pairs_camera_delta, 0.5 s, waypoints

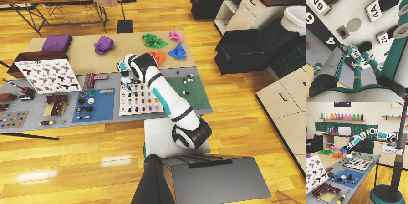R -232 -166 1019, 4 45 89, -98 17 -5, 23, tips 0 -14 149, 111 -36 130, 10 18 146, -12 20 147, -111 -36 130. Base. Camera 1687, 0 -43 -90

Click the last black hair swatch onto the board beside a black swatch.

position x=+1 y=+9 z=+17 rotation rx=+0.0 ry=+0.1 rz=+0.0 grip=-15 thumb thumb_x=+0 thumb_y=+26 thumb_z=-16 index index_x=+1 index_y=+0 index_z=-1 middle middle_x=-8 middle_y=-18 middle_z=-11 ring ring_x=+10 ring_y=-19 ring_z=-11 little little_x=+0 little_y=+0 little_z=+0 | base forward=+0 left=+0 turn_left=+0.0
